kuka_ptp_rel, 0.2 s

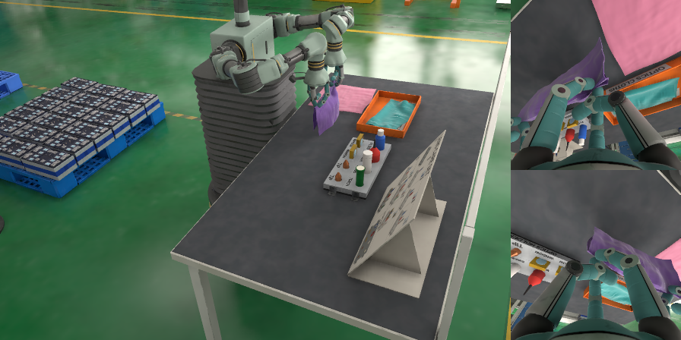R joints 104 47 -88 107 -120 122 109, 465 -239 158, 1 0 -100, 0 100 0, 11, tips 0 24 114, 7 3 146, -8 3 146. L joints 100 6 -81 88 -125 124 130, 468 -44 157, 1 0 -100, 0 100 0, 13, tips 0 -26 107, 10 -5 147, -6 0 145. Torso joints 253. Base. Camera 1060 -1712 990, -43 69 -58, 88 47 -9

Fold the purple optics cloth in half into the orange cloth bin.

R: PTP_REL {A1 -0.06, A2 -2.85, A3 0.45, A4 -1.99, A5 -0.89, A6 -0.76, A7 1.11}
R: GRIP(7.1)
L: PTP_REL {A1 0.86, A2 2.14, A3 -0.73, A4 0.31, A5 -0.42, A6 -0.40, A7 -1.73}
L: GRIP(0.0)
L: SET_thumb({thumb_x 0.0, thumb_y -0.1, thumb_z 1.0})
